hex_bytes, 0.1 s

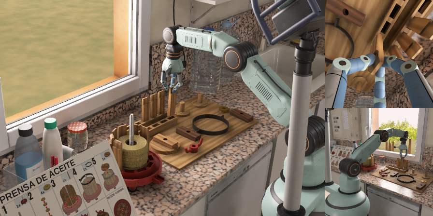R 75 868 1904, 0 100 0, -73 0 68, 3, tips 0 -14 146, 4 5 145, -6 5 144. Base. Camera 1060, 2 45 89, 100 -4 0

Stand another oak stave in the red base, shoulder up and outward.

8D673F7C782F809843C75800800800800800800800800800800800800
